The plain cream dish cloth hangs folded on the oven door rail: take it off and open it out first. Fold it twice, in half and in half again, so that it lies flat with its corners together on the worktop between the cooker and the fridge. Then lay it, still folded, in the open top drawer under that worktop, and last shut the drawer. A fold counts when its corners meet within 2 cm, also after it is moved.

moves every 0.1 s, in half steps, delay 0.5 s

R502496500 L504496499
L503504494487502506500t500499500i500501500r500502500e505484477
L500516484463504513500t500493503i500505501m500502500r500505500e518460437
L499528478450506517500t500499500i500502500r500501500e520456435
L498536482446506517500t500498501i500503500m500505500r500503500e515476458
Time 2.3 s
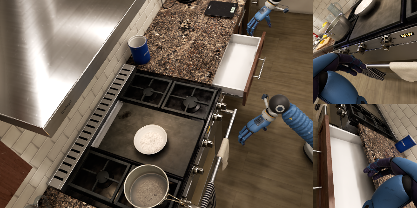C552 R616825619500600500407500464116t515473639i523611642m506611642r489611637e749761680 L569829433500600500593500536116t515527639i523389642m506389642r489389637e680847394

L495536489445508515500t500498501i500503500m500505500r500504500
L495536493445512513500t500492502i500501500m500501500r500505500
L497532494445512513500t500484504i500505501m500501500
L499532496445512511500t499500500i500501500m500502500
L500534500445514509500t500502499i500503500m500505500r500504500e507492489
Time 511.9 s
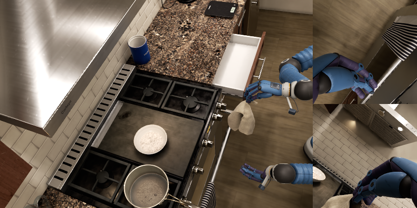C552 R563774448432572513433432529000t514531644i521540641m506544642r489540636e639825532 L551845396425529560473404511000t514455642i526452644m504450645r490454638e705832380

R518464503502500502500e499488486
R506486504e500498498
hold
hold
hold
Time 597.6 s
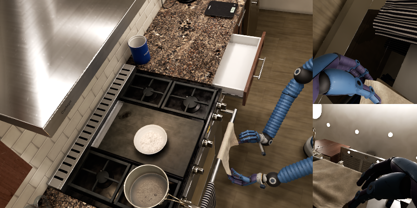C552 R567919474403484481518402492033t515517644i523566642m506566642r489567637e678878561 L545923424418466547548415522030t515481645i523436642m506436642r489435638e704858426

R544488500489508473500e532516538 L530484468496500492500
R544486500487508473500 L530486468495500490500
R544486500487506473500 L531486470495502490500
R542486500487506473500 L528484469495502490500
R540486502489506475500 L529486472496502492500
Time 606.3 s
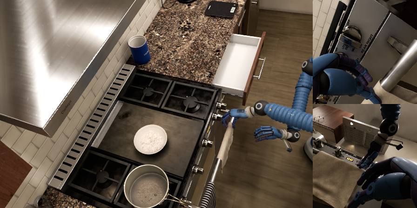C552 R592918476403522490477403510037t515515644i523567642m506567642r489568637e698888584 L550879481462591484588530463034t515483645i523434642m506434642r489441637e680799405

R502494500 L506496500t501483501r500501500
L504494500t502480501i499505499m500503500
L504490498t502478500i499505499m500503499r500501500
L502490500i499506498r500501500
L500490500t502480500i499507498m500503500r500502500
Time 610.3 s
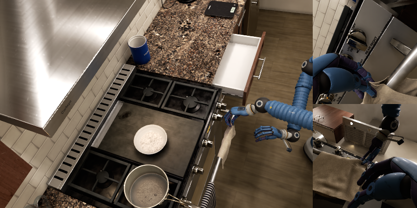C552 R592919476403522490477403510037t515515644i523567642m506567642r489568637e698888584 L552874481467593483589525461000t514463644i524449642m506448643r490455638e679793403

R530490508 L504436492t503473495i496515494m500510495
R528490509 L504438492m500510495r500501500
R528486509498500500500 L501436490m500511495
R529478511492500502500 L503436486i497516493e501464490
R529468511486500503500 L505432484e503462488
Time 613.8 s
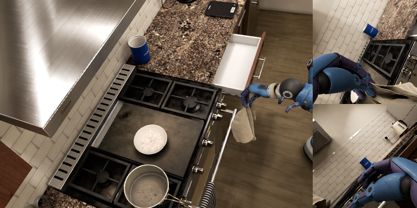C552 R622842481408483464467480592047t514510644i523573642m506572642r489573638e710892589 L564782447467594499568523430000t514463644i523450643m506448643r490456638e700747367

R500470498490494501500 L506484492500518496500
R500488500496498500500
L502496502
hold
R504498500
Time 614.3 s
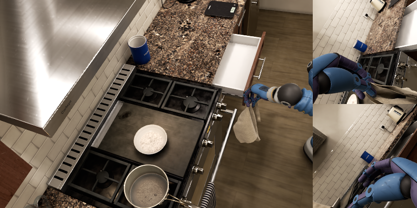C552 R621831479411477460460496592054t514507644i523576642m506576642r489576638e708893585 L566777443472596507550521416000t514463644i522449643m506448643r490456638e698755368

hold
hold
R504498500 L502498500
hold
hold
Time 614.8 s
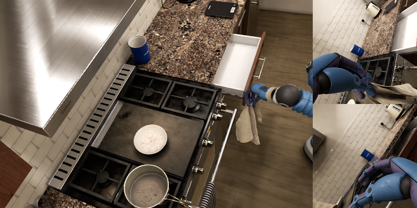C552 R621827479412475459458500591054t514507644i523576642m506577642r489577638e706892584 L566775442474596509543520412000t514463644i522449643m506448643r490456638e697756369

hold
hold
hold
hold
hold
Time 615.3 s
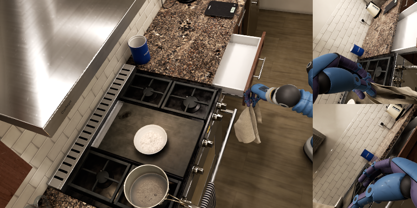C552 R621828479412476459458500591054t514507644i523576642m506577642r489577638e707893584 L566776442474596509543520412000t514463644i522449643m506448643r490456638e697756369

hold
hold
hold
hold
hold
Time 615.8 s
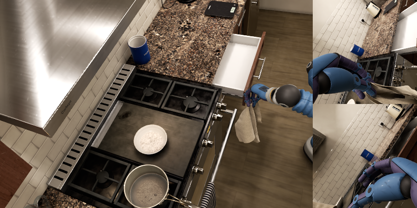C552 R621828479412476459458500591054t514507644i523576642m506577642r489577638e707892584 L566776442474596509543520412000t514463644i522449643m506448643r490456638e697756369

hold
hold
hold
hold
hold
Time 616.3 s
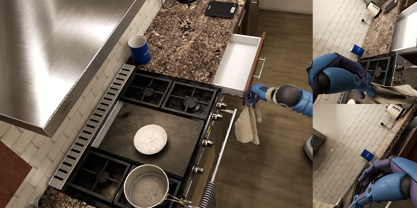C552 R621828479412476459458500591054t514507644i523576642m506577642r489577638e707892584 L566776442474596509543520412000t514463644i522449643m506448643r490456638e697756369

hold
hold
hold
hold
hold
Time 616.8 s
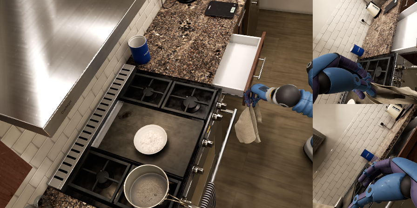C552 R621828479412476459458500591054t514507644i523576642m506577642r489577638e707892584 L566776442474596509543520412000t514463644i522449643m506448643r490456638e697756369

hold
hold
hold
hold
hold
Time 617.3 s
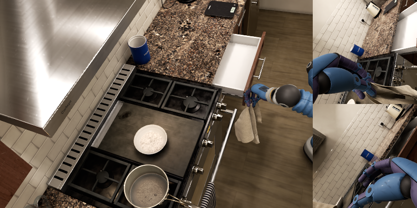C552 R621828479412476459458500591054t514507644i523576642m506577642r489577638e707892584 L566776442474596509543520412000t514463644i522449643m506448643r490456638e697756369

hold
hold
hold
hold
hold
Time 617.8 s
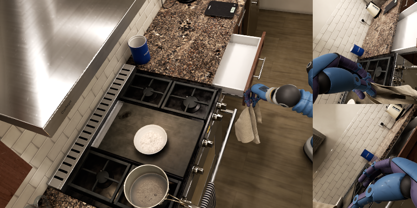C552 R621828479412476459458500591054t514507644i523576642m506577642r489577638e707892584 L566776442474596509543520412000t514463644i522449643m506448643r490456638e697756369

hold
R484486465500516500500t500501500i500499500m500499500r500499500
R466476430500532498500t501503501i499498500r500496500
R460470412502538498500t501512502i499493499m500496499e465492328
R458470414502538498500t500503500i500497500m500497500e462478338
R456470418500538498500t500502499i500496500m500495500r500496500e462466344
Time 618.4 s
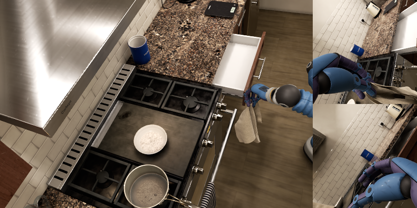C552 R621828479412476459458500591054t514507644i523576642m506577642r489577638e707892584 L566776442474596509543520412000t514463644i522449643m506448643r490456638e697756369

R456472422500536496500t500500499i500499500m500499500e464456352 L504494504
R458476432500534496500t500512501i499493499m500497499e456446378
R457480444500530498500t500499500i500499500m500498500e431434411
R455484452500528498500t500497500e414424434
R454486454500526496500e425422436 Le496500504
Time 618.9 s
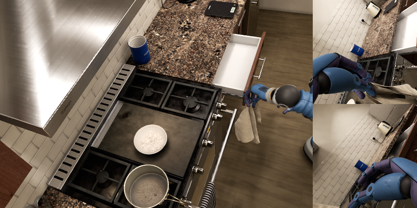C552 R611822461404477487486500599044t515514645i523571642m506573642r489573638e700891551 L566776442474596509543520412000t514463644i522449643m506448643r490456638e697756369

R454484456498526496500e468434414
R458486460498526498500e507450398
R477492475500516498500e516472429 L504496502
Re509492474
R500496504
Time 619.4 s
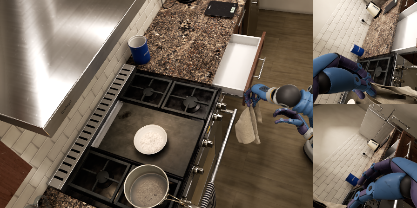C552 R600818447403478514514500599038t515516645i523568642m506569642r489570638e685876522 L566776442474596509543520412000t514463644i522449643m506448643r490456638e697756369

hold
hold
hold
R500496504
hold
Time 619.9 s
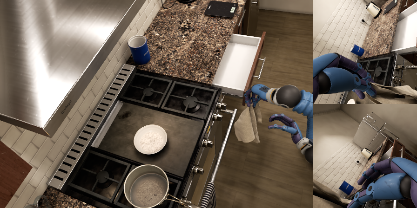C552 R591816439407480531532500595040t515514645i523569642m506569642r489570638e682865504 L567775442474596509543520412000t514463644i522449643m506448643r490456638e697755369

R500496506
hold
hold
hold
hold
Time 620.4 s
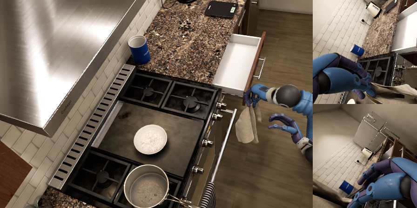C552 R591816439407480531531500595040t515514645i523569642m506569642r489570638e682865504 L566775442474596509543520412000t514463644i522449643m506448643r490456638e697755369

hold
hold
R484492507t500501500r500499500e484488501
R467488512t500507500i500497499m500498499r500498500e472478505
R459488514t500502500i500498500m500498500e468476508
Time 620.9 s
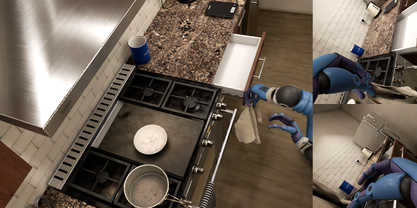C552 R591816440407480530531500595040t515514645i523569642m506569642r489570638e682865505 L566775442474596509543520412000t514463644i522449643m506448643r490456638e697755369

R461488514t500506501i500496500m500497500r500498500e468476508
R463490514t500499500i500501501m500500501e468476508
R465486514t500501500i501500500e470476506
R478490509t500497499m500499500e484484501
Ri500499500
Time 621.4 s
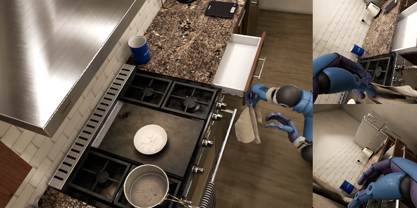C552 R586815441407480531531500595035t515518645i523567641m506568642r489568638e679863506 L566775442474596509543520412000t514463644i522449643m506448643r490456638e697755369

hold
Rt500502500i500499500m500498500r500498500
Rt500505500i500496500m500495500r500495500
Rt500505500i500495500m500495500r500495500
Rt500505500i500495500m500495500r500495500
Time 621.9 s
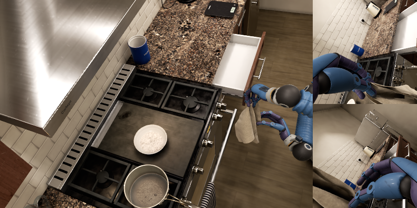C552 R578814443407480531531500595033t515519645i524566642m506567642r489567637e672858508 L566775442474596509543520412000t514463644i522449643m506448643r490456638e697755369

Rt500505500i500495500m500495500r500495500
Rt500505500i500495500m500495500r500495500
Rt500505500i500495500m500495500r500495500
Rt500504500i500495500m500495500r500495500
Rt500504499i500495500m500495500r500495500
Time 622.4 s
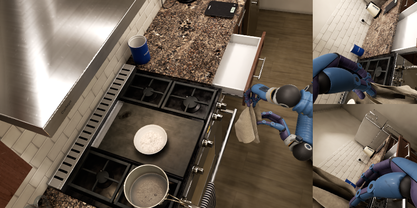C552 R578813443407480530531500595024t515522644i523562642m506561642r489562637e672858508 L566775442474596509543520412000t514463644i522449643m506448643r490456638e697755369

Rt500504499i500495500m500495500r500495500
Rt500504499i500495500m500495500r500495500
Rt499505499i500495500m500495500r500495500
Rt499505499i500495500m500495500r500494500
Rt500505499i499494499m500494499r500494500
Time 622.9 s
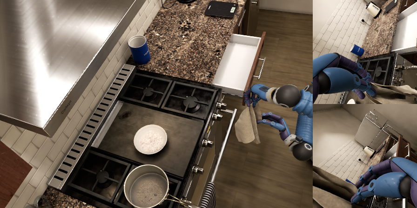C552 R578813443407480530531500595010t515529644i523555642m506554642r489555638e672858508 L566775442474596509543520412000t514463644i522449643m506448643r490456638e697755369

Rt500501500i499493499m500493499
Rt500507500i498495498m500497498
Rt501518498i497490495m500495496
Rt502530495i496486492m500493494
Rt503531494i496484491m499491494
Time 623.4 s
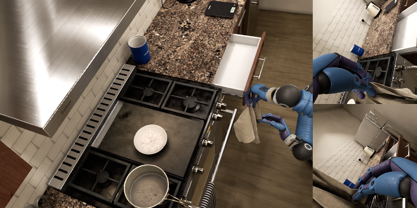C552 R578813443407480530531500595000t515535643i524548643m506547643r489545638e672858508 L566775442474596509543520412000t514463644i522449643m506448643r490456638e697755369

Ri495485492m499490495
Rt503529494m499489495
Ri494486493
hold
hold
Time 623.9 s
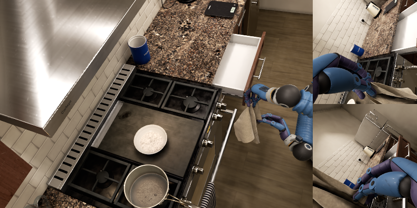C552 R578813443407480530531500595000t514537643i525546643m507547643r489542638e672858508 L566775442474596509543520412000t514463644i522449643m506448643r490456638e697755369

hold
hold
hold
hold
hold
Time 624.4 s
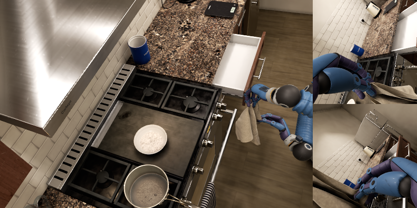C552 R578813443407480530531500595000t513538643i523545642m506548643r489542638e672858508 L566776442474596509543520412000t514463644i522450643m506448643r490456638e697755369

hold
hold
hold
hold
hold
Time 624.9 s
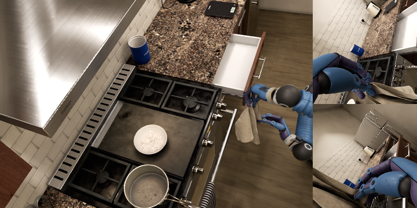C552 R578813443407480530531500595000t513538643i523545642m506548643r489542638e672858508 L566776442474596509543520412000t514463644i522450643m506448643r490456638e697755369

hold
hold
hold
hold
hold
hold
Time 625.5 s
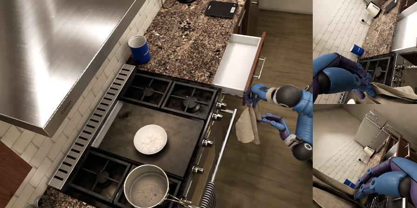C552 R578813443407480530531500595000t513538643i523545642m506548643r489542638e672858508 L566776442474596509543520412000t514463644i522450643m506448643r490456638e697755369

hold
hold
R509486514514498491500e487502523
R517476523527498483500e476506549
R521472527531498478500e479508555
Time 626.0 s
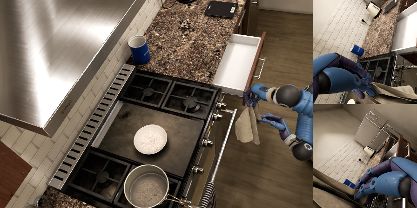C552 R578813443407480530531500595000t513538643i523545642m506548643r489542638e672858508 L566776442474596509543520412000t514463644i522450643m506448643r490456638e697755369

R521472525531498478500e498520540
R521474525531498480500e523536523
R519474525531498480500e525536523 L502498502
R517472523531498480500
R515470525531496480500i496485492m500488494
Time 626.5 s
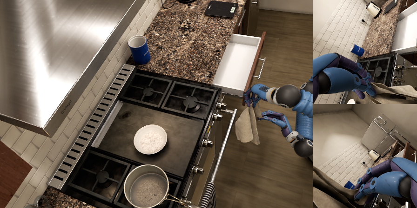C552 R580811446405485527529485594000t513538643i523545642m506548643r489542638e669859514 L566775442474596509543520412000t514463644i522450643m506448643r490456638e697755369

R513472525529492482500
R511472527527486487500t505528495i494485493m499487494
R509472526525484489500t504528494m498485493
R509472526526482491500t504528494m499484493e485502565
R507470526526480491500i496484492e483498567
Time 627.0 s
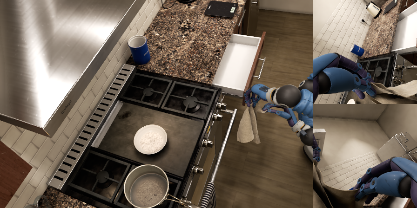C552 R584806451403496523522456587000t512539643i523545642m506548644r489542638e672866524 L566775442474596509543520412000t514463644i522450643m506448643r490456638e697755369

R505470526525480489500e483498565
R505470526523482489500e485496559
R505470524523482489500e485494559
R505468524525480489500
R505470524525480489500
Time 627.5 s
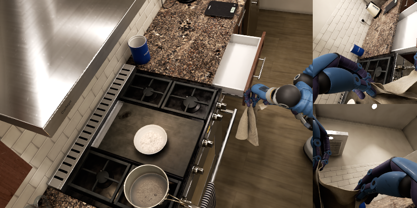C552 R587799456401505510504433574000t510540642i521544642m505549645r489542638e669869539 L566776442474596509543520412000t514463644i522450643m506448643r490456638e697755369

R505468524523482489500
R505468524523482489500
R505468524525480489500
R505468524525480489500
R505468522523480489500
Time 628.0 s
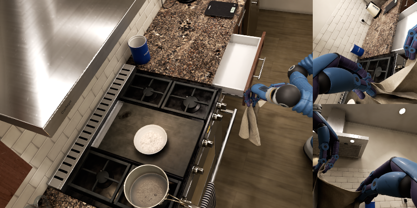C552 R588792462402517493482417553000t506540642i517543642m507551647r489542638e665867556 L566776442474596509543520412000t514463644i522450643m506448643r490456638e697755369

R505470520521482489500
R505480514514488493500 Lt502481497i498511494m499508495r500498500
R502490506506496498500 Lt501497500i500503498m500503498r500493500
Lt501507500i500497499m500499498r500491500
Lt501509500i500497499m500499498r500492500
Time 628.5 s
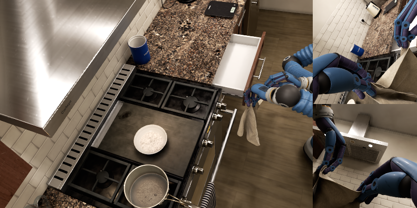C552 R589785468407530482465410528000t505540642i517543642m507551647r489542638e659861571 L566776442474596509543520412000t514463644i522450643m506448644r490456638e697755369

Lt500509500i500497500
R504496500 Lt500504500
Lt500501500
Lt500502500i500498500m500498500r500498500
Lt500505500i500495500m500495500r500495500
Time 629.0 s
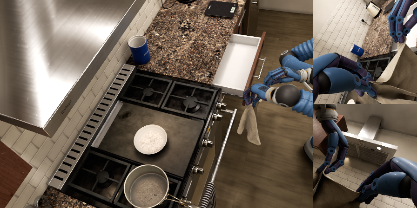C552 R589782470409536478460410517000t505540642i516543642m507551647r489542638e656856578 L566776443474596509543520412005t515467644i523448642m506447642r490448637e697755369

Lr500495500
hold
hold
Lt500505500i500497500m500496500r500496500
Lt500507500i500495500m500494500r500495500
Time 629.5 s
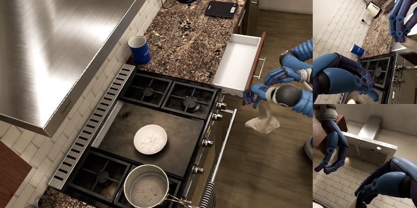C552 R589782470409536478460410517000t505540642i516543642m507551647r489542638e656856578 L566776443474596509543520412012t515472644i523444642m506445642r489444637e697755369

hold
hold
hold
L504494496t500502500i500498500m500499500r500498500
R500492504 L501480480
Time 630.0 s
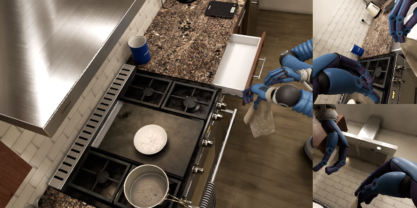C552 R589782470409536478460410518000t505540642i516543642m507551647r489542638e656856578 L566776443474596509543520412021t515476644i523440642m506440642r489439637e697755369

R496486508 L496464462m500499500
R494484508 L496456454t500502500i500498500m500498500r500498500
R494486508 L496458456
R498490506 L499472472
hold
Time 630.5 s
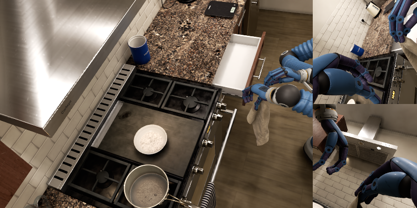C552 R589782470409536478460410518000t505540642i516543642m507551647r489542638e656856578 L566775442474596509543520412033t515482644i523435642m506435642r489434638e697755369

hold
hold
hold
hold
R504494496
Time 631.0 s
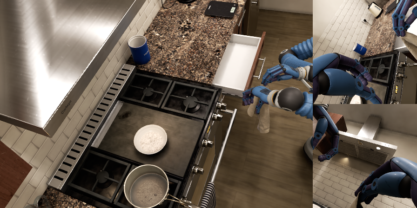C552 R588780472409536478460410517000t505540642i516543642m507551647r489542638e655854579 L565767432474596509543520412037t515485644i523432642m506433642r489432638e698753369

hold
hold
hold
hold
hold
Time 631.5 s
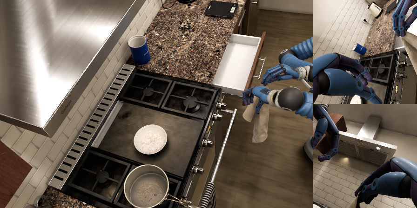C552 R588780472409536478460410518000t505540642i516543642m507551647r489542638e655855579 L565767432474596509543520412037t515485644i523432642m506433642r489432638e698753369

hold
hold
hold
hold
hold
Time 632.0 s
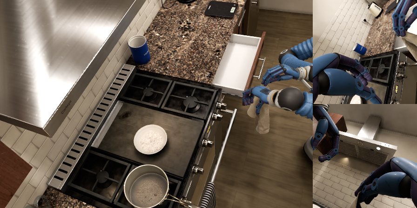C552 R588780471409536478460410518000t505540642i516543642m507551647r489542638e655854579 L565767432474596509543520412037t515485644i523432642m506433642r489432638e698753369

hold
hold
hold
hold
hold
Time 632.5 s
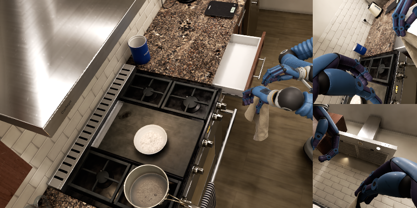C552 R588780471409536478460410518000t505540642i516543642m507551647r489542638e655854579 L565767432474596509543520412037t515485644i523432642m506433642r489432638e698753369

hold
hold
hold
hold
hold
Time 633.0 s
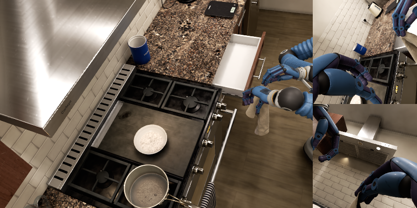C552 R588780471409536478460410518000t505540642i516543642m507551647r489542638e655854579 L565767432474596509543520412037t515485644i523432642m506433642r489432638e698753369

hold
hold
hold
hold
hold
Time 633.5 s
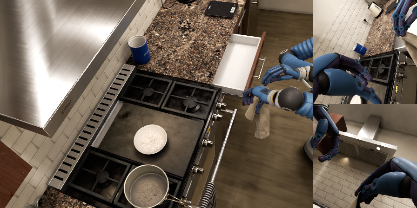C552 R588780471409536478460410518000t505540642i516543642m507551647r489542638e655854579 L565767432474596509543520412037t515485644i523432642m506433642r489432638e698753369

hold
hold
hold
R500486502 L505508488512484499500e513510481
R496474502e488484501 L509520474526468499500e530526456
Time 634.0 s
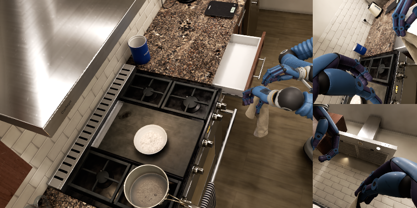C552 R588780471409536478460410518000t505540642i516543642m507551647r489542638e655854579 L565767432474596509543520412037t515485644i523432642m506433642r489432638e698753369

R496468500 L512526465530462496500
R496466500 L514522467530464496500
R496472504 L515528471530464498500
R494470506 L513528471530462498500
R494470506 L513526471530462496500e538514460
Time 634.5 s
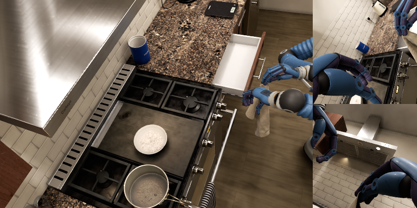C552 R587779472409536478460410518000t505540642i516543642m507551647r489542638e654854578 L565768432474596511547523415037t515485644i523432642m506433642r489432638e699753367

R494470504 L513526473530464496500e538502466
R494470504 L513526473530464498500
R494468504 L513524473530464498500
R494472504 L513526475528464497500
R494474504 L511524479526466497500e525480485
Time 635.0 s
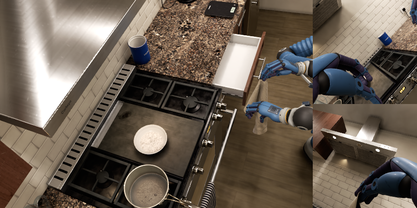C552 R585772472409536478460410517000t505540642i516543642m507551647r489542638e651849578 L567775424469591527573541445037t515485644i523432642m506433642r489432638e711760352

R494474506 L511524483526468497500e519522483
R494474506e494496496 L513526487528468497500e511578481
R494472504e492486494 L513530485530466496500e509606482
R494466502e488480495 L513530485530466496500e509604490
R494466502 L516538491534472496500e514598491
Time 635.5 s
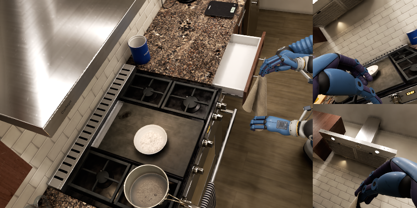C552 R583764473409536478460410517000t505540642i516543642m507551647r489542638e648845576 L569784416459582540587549490037t515485644i523432642m506433642r489432638e723756343

R494466504 L518550499538484498500e518596493
R494460504 L520558509542492500500e520600497
R492460502 L523564517542492498500e518604503
R492464502 L523566523542492498500e518608509
R492462502 L521564525542494498500
